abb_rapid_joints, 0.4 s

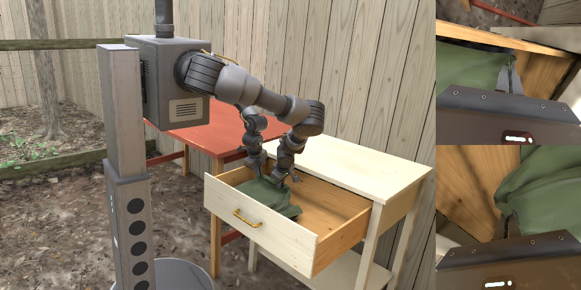R joints 69 18 -121 77 -21 -14 40, 562 -80 710, 29 37 -88, -91 -17 -37, 5. L joints 71 -5 -125 68 -57 -28 89, 537 54 711, 35 14 -93, 92 16 37, 5. Torso joints 777. Base. Camera -385 -1113 1422, 47 80 -36, 87 -50 3
T_ROB_R: MoveAbsJ [68.8,17.6,-121.0,76.5,-20.6,-14.2,40.1], vmax, fine, tool0;
T_ROB_R: g_MoveTo 5.1;
T_ROB_L: MoveAbsJ [70.8,-5.2,-124.6,68.1,-56.7,-28.1,88.9], vmax, fine, tool0;
T_ROB_L: g_MoveTo 5.0;
Set_torso [777.3];
Set_base [0.0,0.0,0.0];

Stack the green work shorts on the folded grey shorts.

T_ROB_R: MoveAbsJ [67.4,16.7,-121.2,73.7,-19.5,-13.3,39.0], vmax, fine, tool0;
T_ROB_R: g_MoveTo 0.0;
T_ROB_L: MoveAbsJ [69.5,-5.6,-125.4,65.4,-54.7,-27.8,87.2], vmax, fine, tool0;
T_ROB_L: g_MoveTo 0.0;
